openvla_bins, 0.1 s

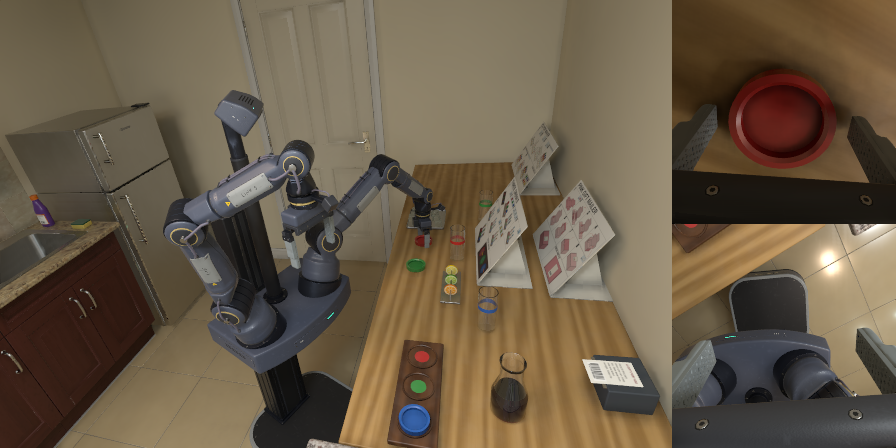R -52 60 920, 13 87 48, -64 44 -63, 110. L 400 68 1792, 13 86 48, 8 48 -87, 102. Base. Camera 991, -13 -87 -48

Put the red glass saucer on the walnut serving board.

128 128 128 128 128 128 255 128 128 128 128 128 128 172 128 128 128
